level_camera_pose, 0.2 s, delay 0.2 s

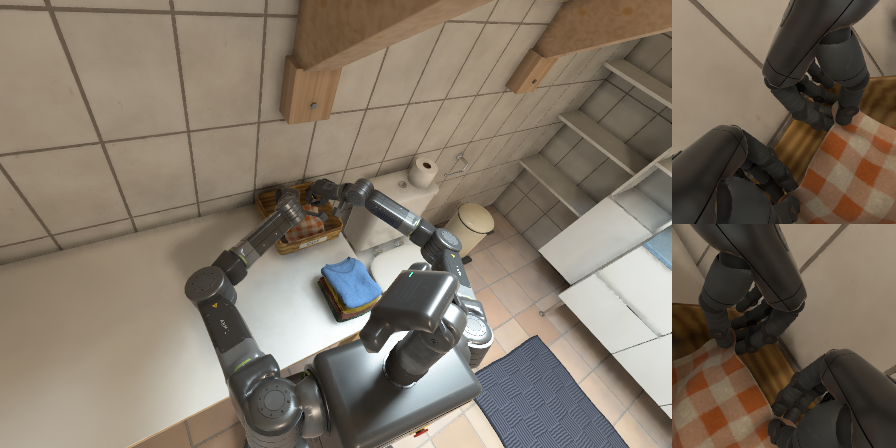R 126 895 811, -17 97 19, -85 -24 47, 0, tips 17 43 122, 21 57 125, 4 58 124, -12 53 122, -27 54 109. L 41 895 764, -8 97 24, -2 24 -97, 0, tips 16 -41 122, 21 -57 125, 4 -56 124, -12 -54 122, -28 -55 109. Base. Camera 994, 18 76 62, 97 -23 0
R531724453483597519415476547000t500500500i500500500m500500500r500500500l500500500 L510724441492597524498524403000t500500500i500500500m500500500r500500500l500500500 B500500500

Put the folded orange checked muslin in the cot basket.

R529729458480595524416471546000t500506498i500494498m500498500 L507730446489595529497529404000t500494498i500505498m500501500
